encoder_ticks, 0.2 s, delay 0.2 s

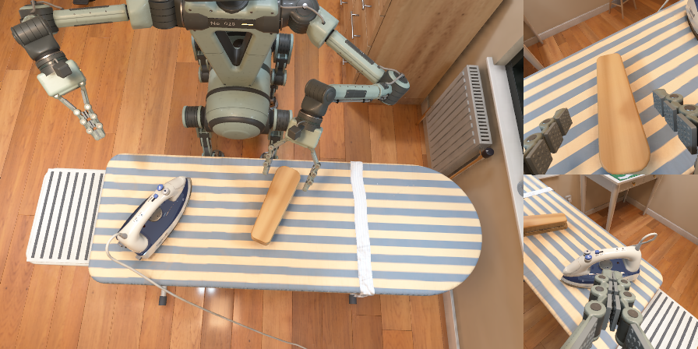R joints 112 73 -69 104 -73 74 3, 563 -280 1121, 67 47 -57, 57 -82 0, 0. L joints 71 54 -42 121 -116 81 35, 609 172 969, 73 -29 -62, -36 -93 0, 101. Torso joints 233. Camera 946 107 1945, -34 0 -94, -4 100 1
3324,2884,1268,3233,1213,2889,2087,0,2854,2661,1565,3422,731,2975,2449,101,233

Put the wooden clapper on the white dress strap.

3324,2884,1268,3233,1213,2889,2087,0,2790,2634,1524,3390,646,2904,2442,101,233
